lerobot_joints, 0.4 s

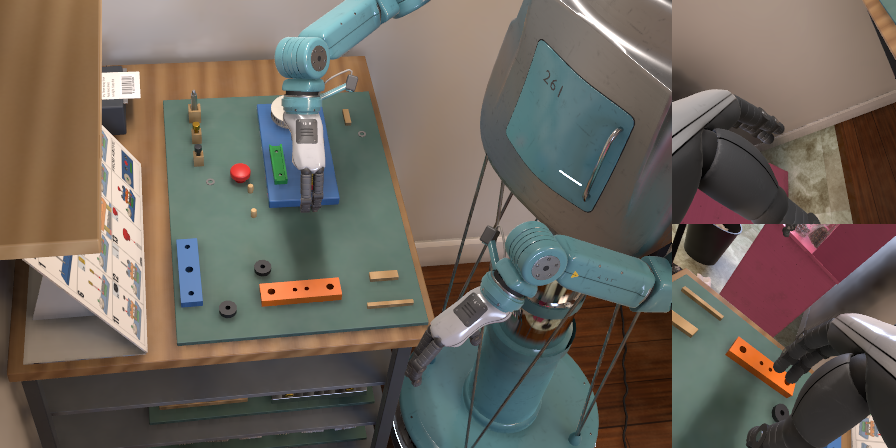R joints 7 44 -16 106 70 -65 -43, 390 -254 922, 1 3 -100, 49 87 3, 55, tips 15 11 125, 24 81 125, 6 81 126. L joints 0 6 -25 120 -12 -81 25, 390 124 921, 0 0 -100, -100 0 0, 96, tips 15 12 123, 21 -106 124, 4 -106 125. Torso joints 429. Base. Camera 1028 626 2105, -41 -51 -76, -83 55 8
{"right_j1.pos": 7.4, "right_j2.pos": 44.2, "right_j3.pos": -15.6, "right_j4.pos": 105.8, "right_j5.pos": 69.5, "right_j6.pos": -65.3, "right_j7.pos": -43.1, "right_grip.pos": 57, "right_thumb_x.pos": 14.8, "right_thumb_y.pos": 11.2, "right_thumb_z.pos": 124.6, "right_index_x.pos": 23.8, "right_index_y.pos": 81.3, "right_index_z.pos": 125.5, "right_middle_x.pos": 6.2, "right_middle_y.pos": 81.4, "right_middle_z.pos": 125.6, "left_j1.pos": 0.2, "left_j2.pos": 5.9, "left_j3.pos": -25.3, "left_j4.pos": 119.6, "left_j5.pos": -11.8, "left_j6.pos": -81.2, "left_j7.pos": 25.2, "left_grip.pos": 100, "left_thumb_x.pos": 15.2, "left_thumb_y.pos": 11.9, "left_thumb_z.pos": 123.1, "left_index_x.pos": 21.2, "left_index_y.pos": -105.6, "left_index_z.pos": 124.3, "left_middle_x.pos": 4.1, "left_middle_y.pos": -106.2, "left_middle_z.pos": 125.3, "t1.pos": 428.6, "forward.pos": 0.0, "left.pos": 0.0, "turn_left.pos": 0.0}

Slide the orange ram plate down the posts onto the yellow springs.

{"right_j1.pos": 20.8, "right_j2.pos": 30.4, "right_j3.pos": -26.9, "right_j4.pos": 88.4, "right_j5.pos": 63.1, "right_j6.pos": -64.0, "right_j7.pos": -48.8, "right_grip.pos": 57, "right_thumb_x.pos": 15.0, "right_thumb_y.pos": 11.1, "right_thumb_z.pos": 124.5, "right_index_x.pos": 23.8, "right_index_y.pos": 81.5, "right_index_z.pos": 125.5, "right_middle_x.pos": 6.2, "right_middle_y.pos": 81.5, "right_middle_z.pos": 125.6, "left_j1.pos": 0.2, "left_j2.pos": 5.9, "left_j3.pos": -25.3, "left_j4.pos": 119.5, "left_j5.pos": -11.7, "left_j6.pos": -81.1, "left_j7.pos": 25.2, "left_grip.pos": 100, "left_thumb_x.pos": 15.1, "left_thumb_y.pos": 11.9, "left_thumb_z.pos": 123.1, "left_index_x.pos": 21.2, "left_index_y.pos": -105.6, "left_index_z.pos": 124.3, "left_middle_x.pos": 4.1, "left_middle_y.pos": -106.1, "left_middle_z.pos": 125.3, "t1.pos": 428.7, "forward.pos": -0.1, "left.pos": -0.1, "turn_left.pos": 0.0}
